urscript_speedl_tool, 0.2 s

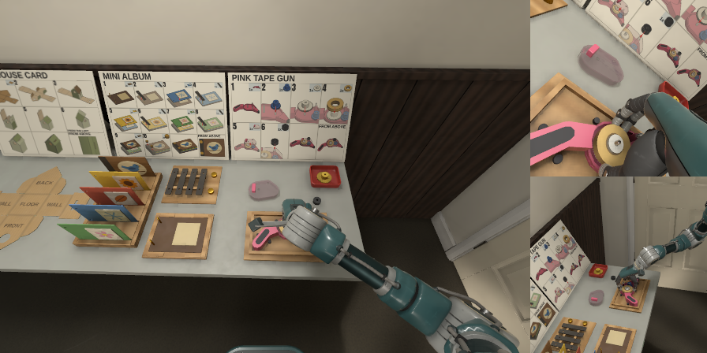R 67 652 328, 0 100 0, 2 0 100, 50, tips 15 13 124, 24 78 125, 6 78 125, -10 42 56, -22 42 51. Base. Head 0 52. Camera 684, 0 79 62, 100 0 0

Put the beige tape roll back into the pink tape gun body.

speedl(in_tool([0.000, 0.000, 0.000, 0.00, 0.00, 0.00]), a=5)
rq_move(114)
set_thumb([-0.001, -0.014, 0.001])
set_index([-0.001, 0.007, 0.001])
set_middle([0.000, 0.008, 0.001])
set_ring([0.000, 0.000, 0.000])
set_little([0.000, 0.000, 0.000])
set_base([0.000, 0.000, 0.00])
set_head([0.00, 0.00])
